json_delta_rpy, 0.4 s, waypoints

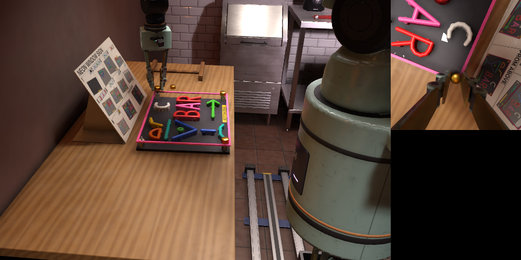R 609 -729 78, 0 0 -100, 96 29 0, 26. Base. Camera 330 779 694, 6 -87 -48, -100 -8 2

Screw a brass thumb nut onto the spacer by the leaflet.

{"arm": {"position": {"x": 0.2, "y": -0.2, "z": -6.0}, "rotation": {"roll": -0.1, "pitch": -0.1, "yaw": 0.0}, "grip": 0.08}}
